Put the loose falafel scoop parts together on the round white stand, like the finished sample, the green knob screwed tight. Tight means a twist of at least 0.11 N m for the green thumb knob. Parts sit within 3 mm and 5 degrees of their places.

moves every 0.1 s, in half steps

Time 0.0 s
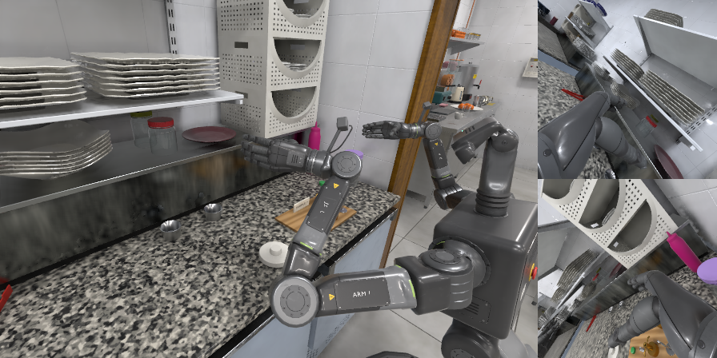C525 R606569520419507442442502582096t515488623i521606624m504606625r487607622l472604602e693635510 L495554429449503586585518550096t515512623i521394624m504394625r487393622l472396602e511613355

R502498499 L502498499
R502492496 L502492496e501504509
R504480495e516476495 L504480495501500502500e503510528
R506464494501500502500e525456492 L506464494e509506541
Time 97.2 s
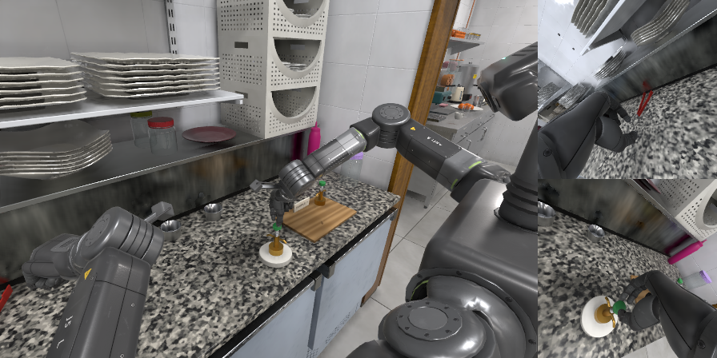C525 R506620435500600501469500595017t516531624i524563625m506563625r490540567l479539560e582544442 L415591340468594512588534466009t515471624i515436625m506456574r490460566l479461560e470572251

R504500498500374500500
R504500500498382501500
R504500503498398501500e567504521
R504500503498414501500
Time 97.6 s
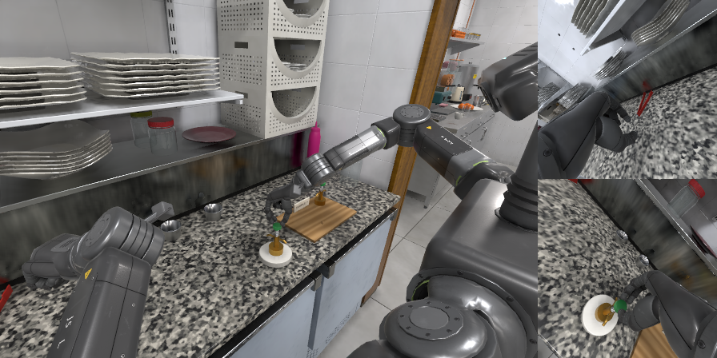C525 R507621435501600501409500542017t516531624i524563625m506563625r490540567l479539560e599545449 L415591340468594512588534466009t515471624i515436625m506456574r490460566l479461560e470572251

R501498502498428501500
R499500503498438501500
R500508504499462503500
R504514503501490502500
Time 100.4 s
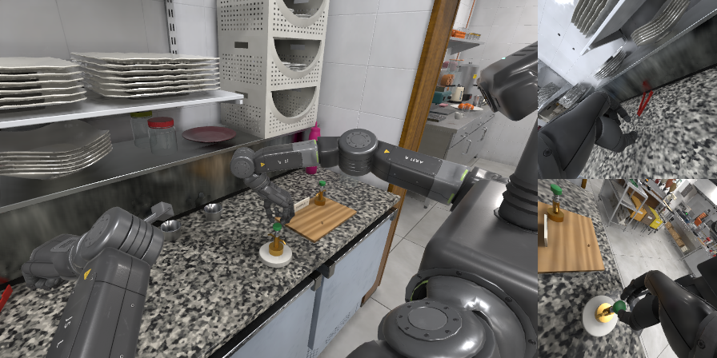C525 R506620435500600500600500501017t515531625i523562626m506563626r490540567l479539560e555558423 L414591340468594512588534466009t515471624i515436625m506456574r490460566l479461560e470572251

R506498499502456499500t500497500i500504500m500503500e515498515
R506498499500414500500
R506500499500390500500e540474538
R504500500500386500500
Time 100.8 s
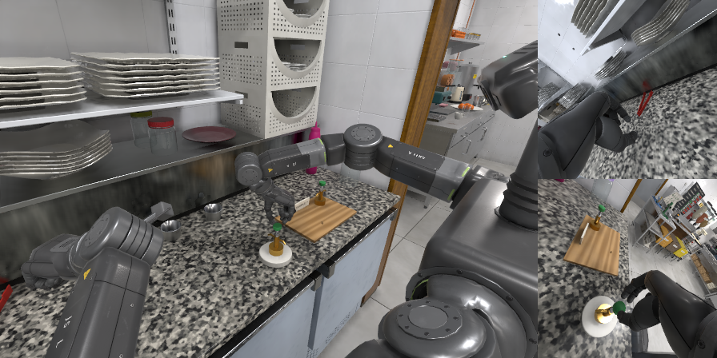C525 R507620435500600501588500548023t515528625i523566626m506566626r490540567l479539560e560554428 L414591340468594512588534466009t515471624i515436625m506456574r490460566l479461560e470572251

R502498499500388500500
R502496499500386500500
R504500498500386500500
R504500500500386500500
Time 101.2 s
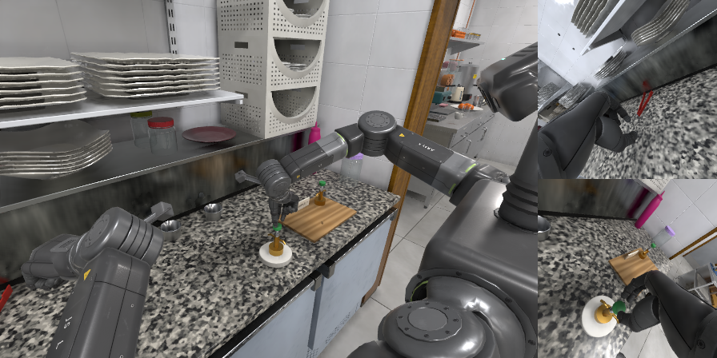C525 R506620435500600500529500596023t515528625i523566626m506566626r490540567l479539560e570547435 L414591340468594512588534466009t515471624i515436625m506456574r490460566l479461560e470572251

R504500500500384500500
R504500500500386500500
R504500498500386500500e587492540
R503500501500386500500
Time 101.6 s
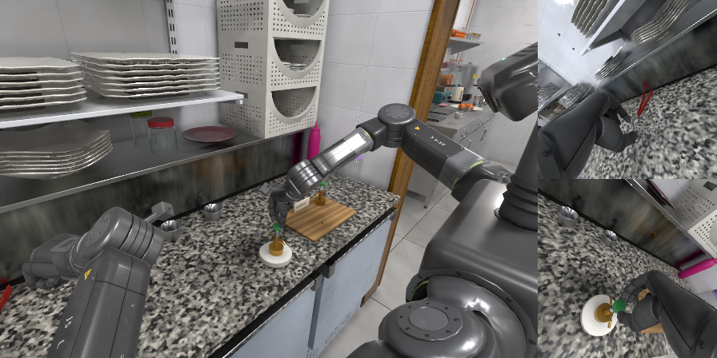C525 R507621435500600500451500587023t515528625i523566626m506566626r490540567l479539560e587544444 L415591340468594512588534466009t515471624i515436625m506456574r490460566l479461560e470572251

R503498501500390500500
R503500501500396500500
R501498502499428503500
R502498504499468503500
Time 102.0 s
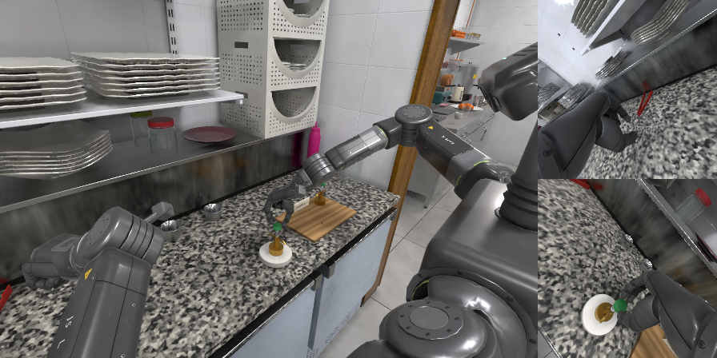C525 R507621435500600501407499537023t515528625i523566626m506566626r490540567l479539560e601546449 L415591340468594512588534466009t515471624i515436625m506456574r490460566l479461560e470572251

hold
hold
hold
R503498501
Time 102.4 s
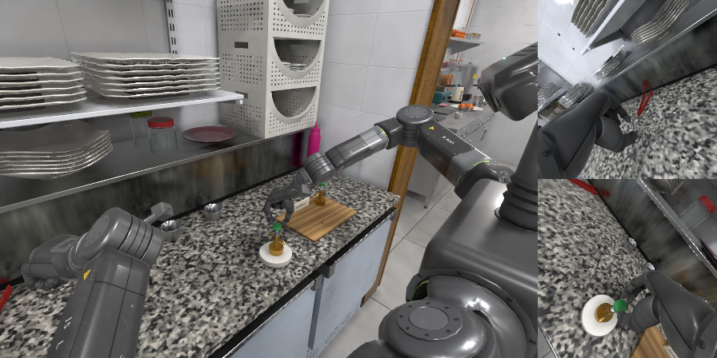C525 R507621435500600501406499534023t515528625i523566626m506566626r490540567l479539560e601546449 L414591340468594512588534467009t515471624i515436625m506456574r490460566l479461560e470572251

Rt500503500i500496500m500497500
R503500501t500506500i500493500m500494500
R503502501t500504499i500497499m500498499r500500499
R502508499t501513496i499493497m500494497r500500498l500500498
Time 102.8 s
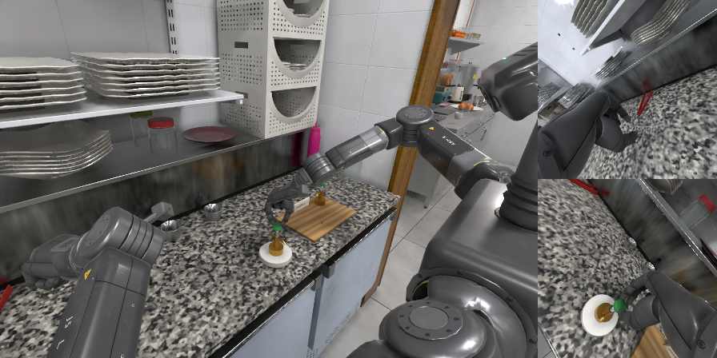C525 R507621435499600501406499535013t515533624i523561625m506562625r490540566l479539560e601546450 L414591340468594512588534466009t515471624i515436625m506456574r490460566l479461560e470572251

R502512499500502500500t500501500i500498500m500499500r500500499l500499500
R503510501499536498500t500507498i500495499m500495499r500500499l500500499e482518500
R504510500499580498500t500502500i500497500m500498500r500501498l500500499e453522493
R504512500500580500500l500500498
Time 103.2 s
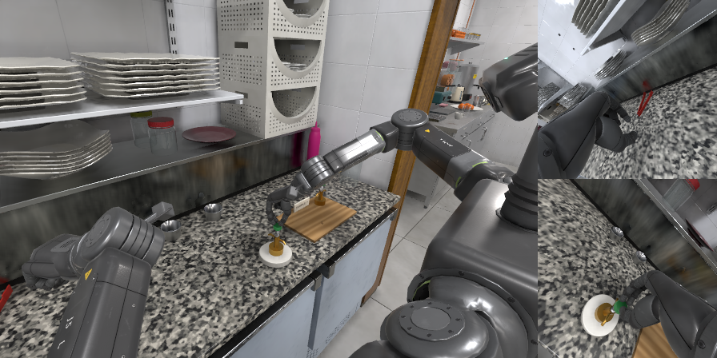C525 R506622435500600501422499563006t514537623i523558625m506559624r490541564l479539558e598548449 L415591340468594512588534467009t515471624i515436625m506456574r490460566l479461560e470572251

R504516500500544500500r500501498l500500498
Rr500500498
R505520502l500501498
Rr500500498
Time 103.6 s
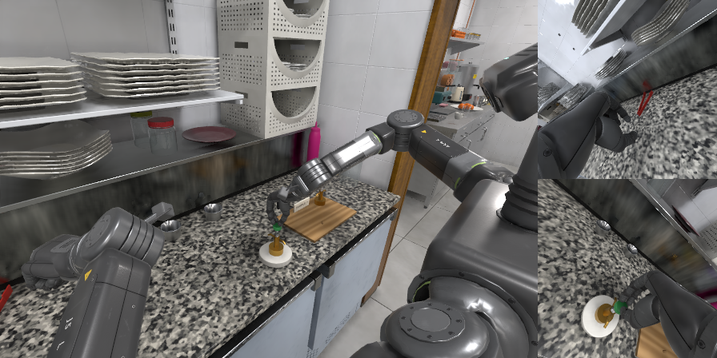C525 R506622435499600501429499571006t513537623i523557625m506559624r490541562l478540556e594549448 L415591340468594512588534467009t515471624i515436625m506456574r490460566l479461560e470572251

Rl500501498
Rr500501498
Rr500501498l500501498
Rt502501500m500499500
Rt502502499
Rl501499501
Rr500500501
R506522499m500499500
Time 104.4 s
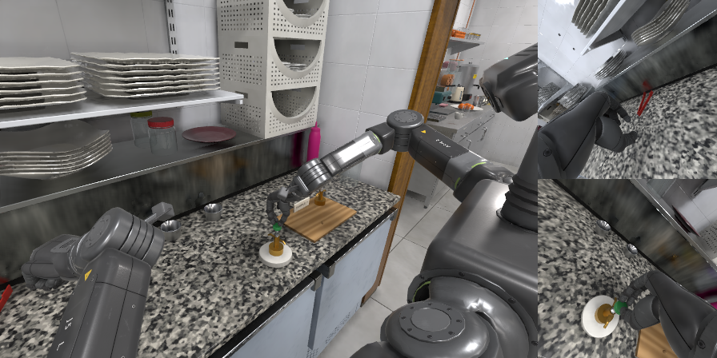C525 R506622435499600501429499571006t513536623i523557625m506559624r490542560l479540554e594549448 L415591340468594512588534467009t515471624i515436625m506456574r490460566l479461560e470572251

R506524499r500499501l500500501
R507526501
R507526501499512498500
R507526501498544496500
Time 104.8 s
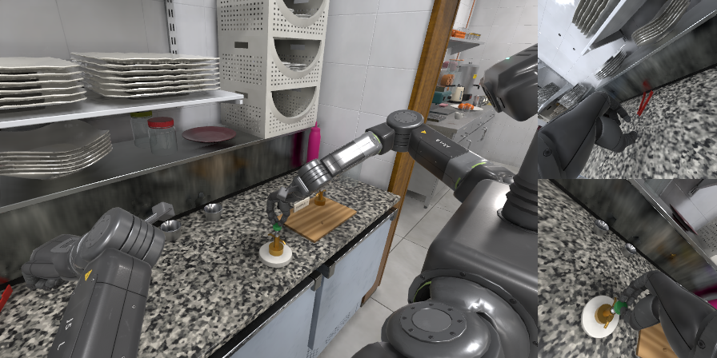C525 R506622435498600501433498575007t513537622i523557625m506559624r490541560l479540555e593549448 L415591340468594512588534467009t515471624i515436625m506456574r490460566l479461560e470572251

R506528499498578496500
R506526499498594496500
R506526499499600498500
R506526499499600498500
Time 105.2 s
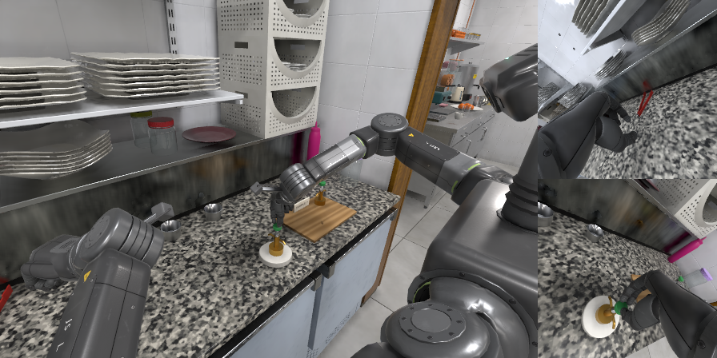C525 R506622435498600501490498599008t512535623i523557625m507559623r490541560l479540555e580551443 L415591340468594512588534467009t515471624i515436625m506456574r490460566l479461560e470572251

R505526497496600497500
R507526496496600497500
R507524496496598497500e435536457
R506524495498598496500e438518451
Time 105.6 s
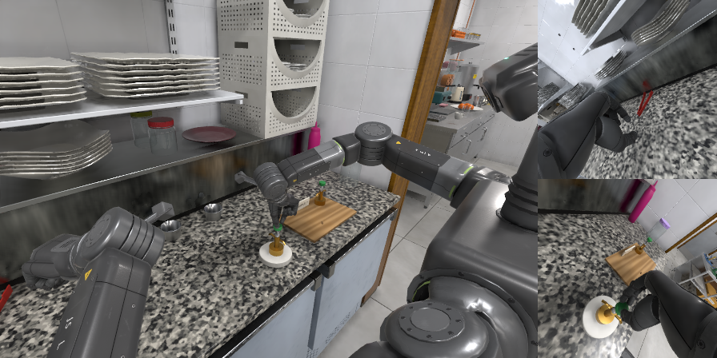C525 R507622436499600501554500584009t510533623i523556625m507559622r490541560l479540555e568556435 L415591340468594512588534467009t515471624i515436625m506456574r490460566l479461560e470572251

R503524494497588499500t505507499m499498502e446508454
R502522495497554499500
Rt507509498i500499499m499498501r499501499l500500499
Rt507510497i500498499m500497501
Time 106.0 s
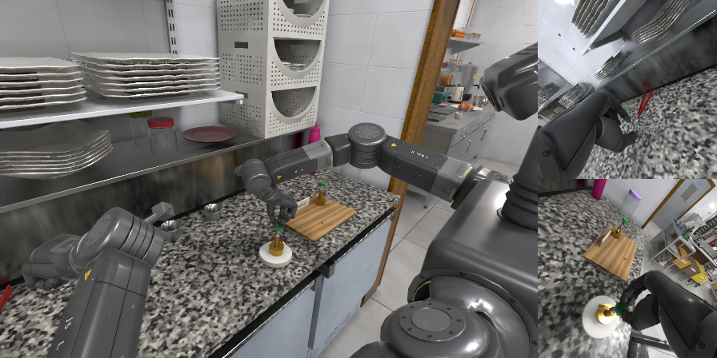C525 R507622435500600501578499563008t509534623i523556624m506558622r490541560l478540555e562555429 L415591340468594512588534467009t515471624i515436625m506456574r490460566l479461560e470572251

Rt507511497r500501498l500501498
R503522496498502501500t507513497i499497499m500496501
R501522497498518501500
R500522496498540501500t507515496i499496499r500501498l500500499e482516482
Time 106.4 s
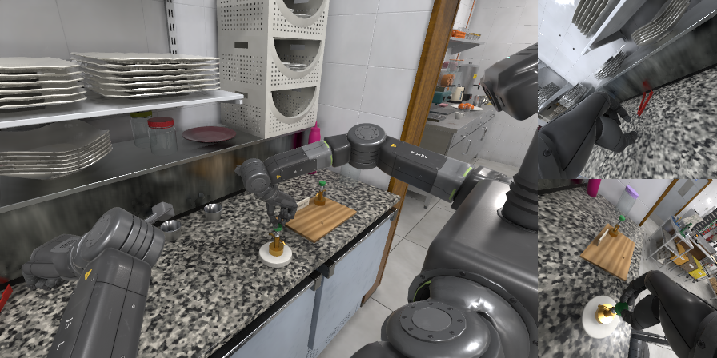C525 R507622435499600501582500557008t508534623i523556624m507558622r490542558l478541553e561556429 L415591340468594512588534467009t515471624i515436625m506456574r490460566l479461560e470572251

R500522496497558499500i499495498m499495500l500500498e473522474
R500522496498562501500e476538481
R500522496498548501500e483542489
hold
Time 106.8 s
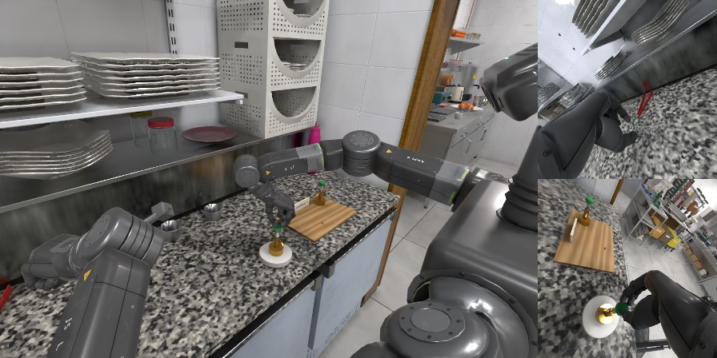C525 R507622435500600501597500525007t507534623i523555624m506557622r490543557l478541551e558560426 L415591340468594512588534467009t515471624i515436625m506456574r490460566l479461560e470572251

hold
hold
hold
R500510500i499497499m500497501
R500498500t509506498i500503500m500502502r500499502l501500501
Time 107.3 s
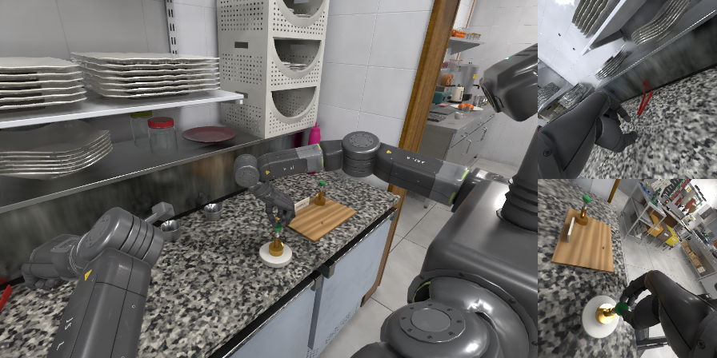C525 R507622435500600501597500524007t507534623i523555624m506557622r490543557l478541551e557560426 L415591340468594512588534467009t515471624i515436625m506456574r490460566l479461560e470572251

R500496500t508494500i501512501m500511503r500499504l501499503e497488495
R502496499500494500500t504486501i500513501m500516503r500498507l500499505
R501496497500454500500t501484502i500513501m500515502r500499504l500499504
R499498494500412500500m500507501e522458516
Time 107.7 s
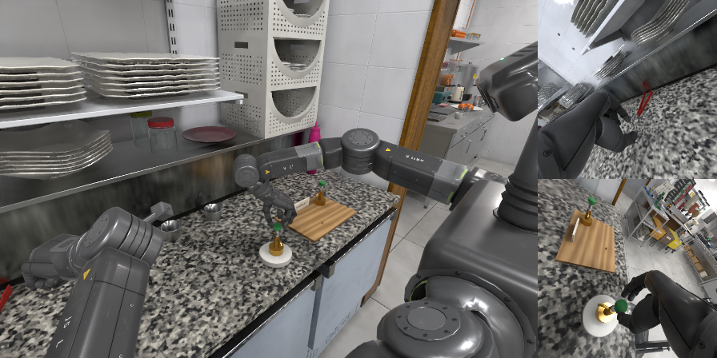C525 R506622435500600501594500535032t515524624i524570625m506572625r490541563l478540556e558557426 L414591340468594512588534466009t515471624i515436625m506456574r490460566l479461560e470572251

R500504496500386500500t500497500m500501500r500500502l500500502
R502510499500380500500
R503512501500378500500l500500502e557472545
R504510500500388500500r500500502
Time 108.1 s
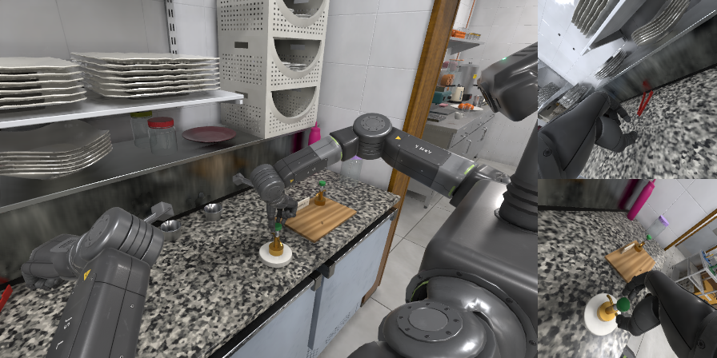C525 R506624434500600500540500592037t515521624i524573626m506573625r490541565l478540558e567549433 L414591340468594512588534466009t515471624i515436625m506456574r490460566l479461560e470572251

R504506498500426500500
R504500498500468500500r500499501l501500501
hold
Rl500499501
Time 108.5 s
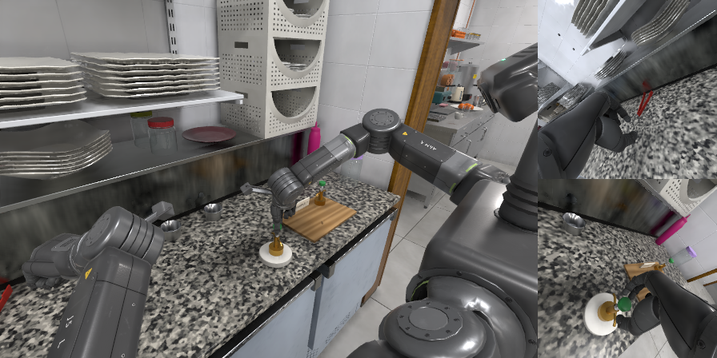C525 R506625434500600500507500600037t515521624i524573626m506573625r490540566l479540559e572547437 L415591340468594512588534466009t515471624i515436625m506456574r490460566l479461560e470572251

hold
R504498503t500504500i500495500m500495500
R505498506
Rt500504500i500494500m500495500l501500500
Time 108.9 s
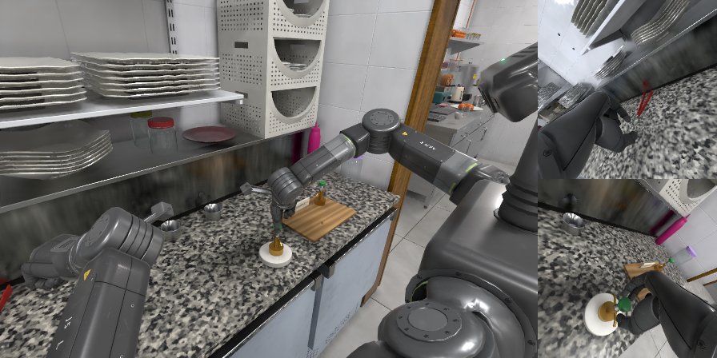C525 R506625435500600500507500600031t515524624i524570626m506569625r490540566l478539560e573547437 L414591340468594512588534466009t515471624i515436625m506456574r490460566l479461560e470572251

Rt500503500i500494500m500495500
Rt500503500i500494500m500495500
Rt500503500i500494500m500495500
R503498501500518500500t500499500i500499500m500499500
